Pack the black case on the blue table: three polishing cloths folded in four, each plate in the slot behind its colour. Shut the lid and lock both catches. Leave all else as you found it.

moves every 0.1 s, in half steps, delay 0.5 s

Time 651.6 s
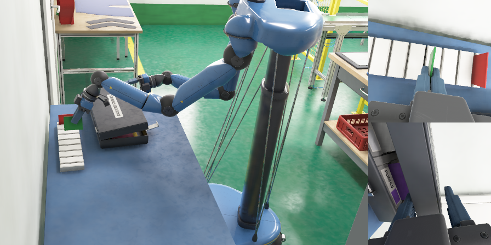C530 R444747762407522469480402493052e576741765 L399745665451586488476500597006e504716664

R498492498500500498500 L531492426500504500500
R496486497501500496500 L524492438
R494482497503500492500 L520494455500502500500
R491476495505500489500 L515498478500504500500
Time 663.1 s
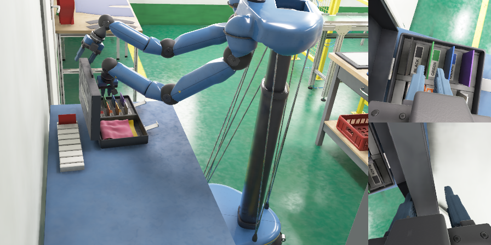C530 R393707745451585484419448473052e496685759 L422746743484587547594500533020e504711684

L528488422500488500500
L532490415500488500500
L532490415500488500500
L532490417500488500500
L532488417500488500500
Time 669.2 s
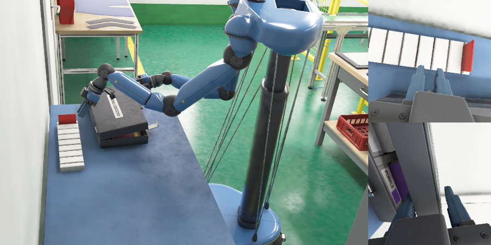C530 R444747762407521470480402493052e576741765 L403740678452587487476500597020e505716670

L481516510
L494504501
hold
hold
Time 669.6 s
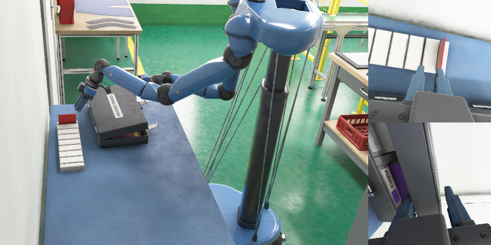C530 R444747762407521469480402493052e576741765 L394744696452587486474501596020e497704680

hold
hold
L500500498
L500502498
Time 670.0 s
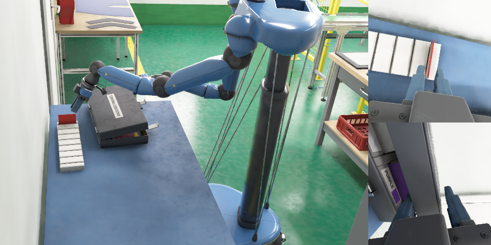C530 R444747762407521470480402493052e576741765 L391747698452587486473501596020e495701681

hold
hold
hold
L496514501
L492528499
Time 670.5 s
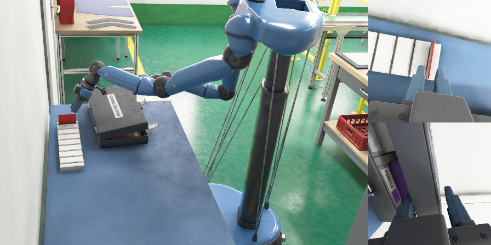C530 R444747762407521470480402493052e576741765 L391748698452587486473500596020e495701681

L485536496
L479538495
L479536495
L483530494
L492516497
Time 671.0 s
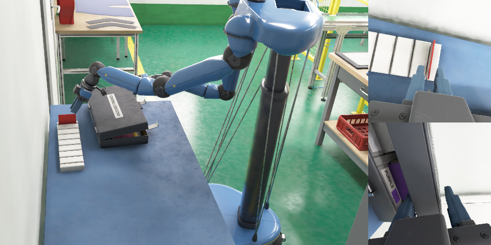C530 R444747762407521470480402493052e576741765 L390749698452587486473500596020e494701681

L498502498
hold
hold
L500500500500498500494
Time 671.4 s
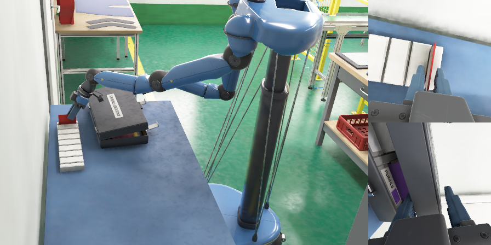C530 R444747762407521470480402493052e576741765 L386758697452587486473501596020e490693682

hold
hold
hold
L500498500500500500495
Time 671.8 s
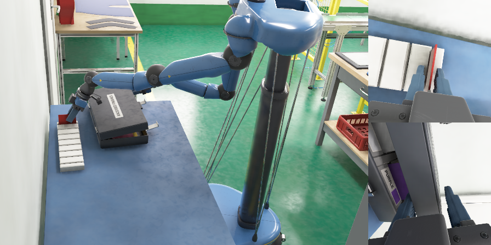C530 R444747762407521470480402493052e576741765 L385760697452587486473501596020e487688682

hold
L500500500500500500497
hold
hold
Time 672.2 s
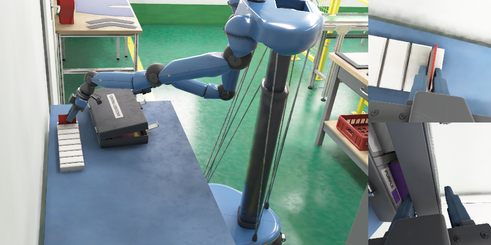C530 R444747762407521470480402493052e576741765 L385760697452587486473501596014e487687682

hold
L502500498500500500497
hold
L500500500
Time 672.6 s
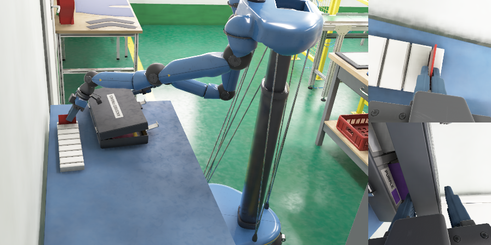C530 R444747762407521470480402493052e576741765 L385760697452587486473501596007e487687682

hold
hold
hold
L500498500
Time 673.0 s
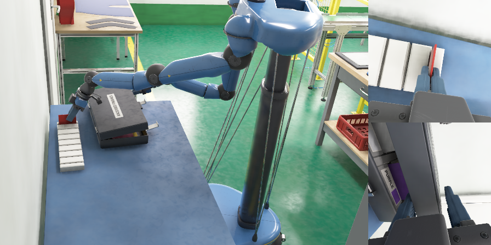C530 R444747762407521470480402493052e576741765 L385760697452587486473500596006e487688682

L500490500
L500482500
L500474498
L502468498
L511464493
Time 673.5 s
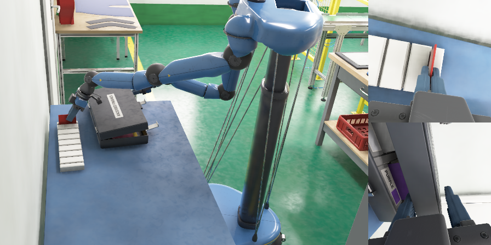C530 R444747762407521470480402493052e576741765 L385760697452587486473501596006e487687682

L522464483
L527466462500502500500
L533472443
L533482429500504500500
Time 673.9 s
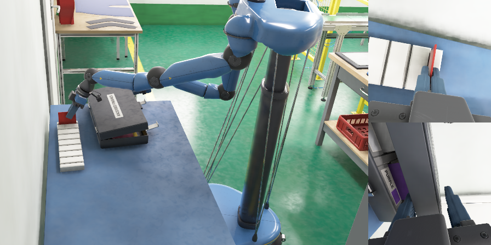C530 R444747762407521469480402493052e576741765 L385755697452587486473500596006e488691682

L530490420
L530494418500502500500
L530494420500504500500
L530492420500504500500
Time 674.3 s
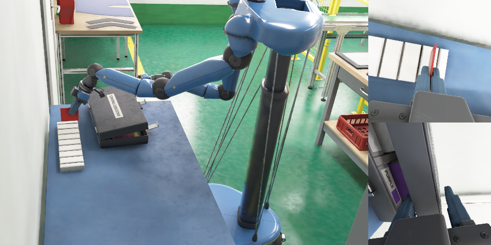C530 R444747762407521469480402493052e576741765 L390747691452587486473500596006e494702678

L530492418500504500500
L528494420
L528494420500502500500
L530492420500504500500
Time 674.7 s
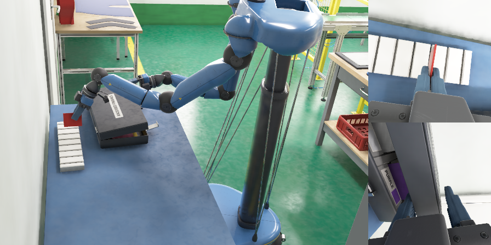C530 R444747762407521469480402493052e576741765 L397745673452587488476500597006e501713669

L530492420
R498496498 L530492420498504500500
R498492498500500498500 L530494422
R496488497501500496500 L524494434500502500500
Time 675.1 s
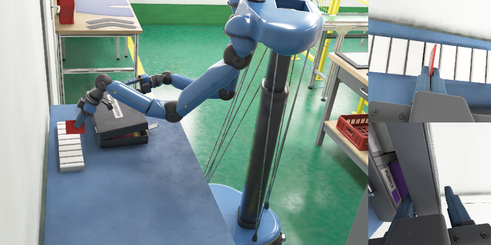C530 R444747762407521470480402493052e576741765 L404743655451586490479500598006e507719660

R496484497503500494500 L518496453
R494478497503500490500 L513496476500502498500
R489474495502500488500 L511498495500504498500
R487470496504500485500 L513498504500508500500
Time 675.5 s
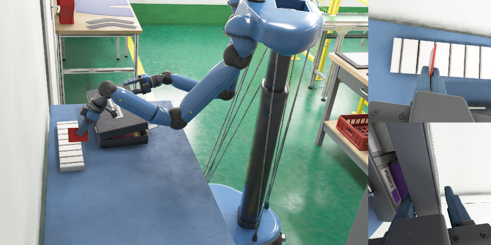C530 R443746762407522469479402493052e576741765 L411741635450586491482500598006e513724650

R485466494506500483500 L515498508500508500500
R481462492508500481500 L517498508500508500500
R479460493508500481500 L519500508500510500500
R477460491507500479500 L517500508500508500500
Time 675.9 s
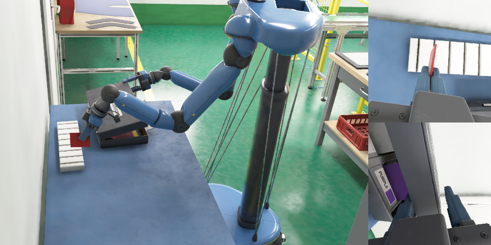C530 R443743762409529470473404491052e574741766 L414741629451587492484500599006e514724648

R475462491507500479500 L517498508500508500500
R473464491505500479500 L519500508500510500500
R470464490507500479500 L517498506500510500500
R468464490508500481500 L517498508500508500500
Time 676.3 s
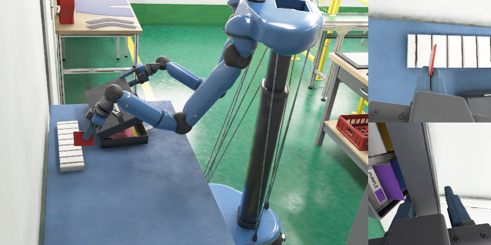C530 R439735761414542472460409487052e565740767 L418741630450587495490500600006e516726648

R466468488506500481500 L517500508500508500500
R466470488506500483500 L517500508500510500500
R464470488506500485500 L517498508500510500500
R462472489504500483500 L517500508500508500500
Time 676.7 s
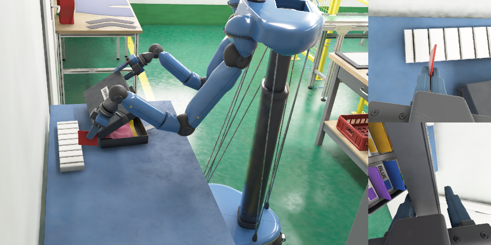C530 R434727759422557474446418483052e550736768 L422741632450587498497500600006e520728648

R462474487504500483500 L517500508500508500500
R460478487506500485500 L517498508500508500500
R460480487506500485500 L517498508500510498500
R458482485506500485500 L517500508500510498500
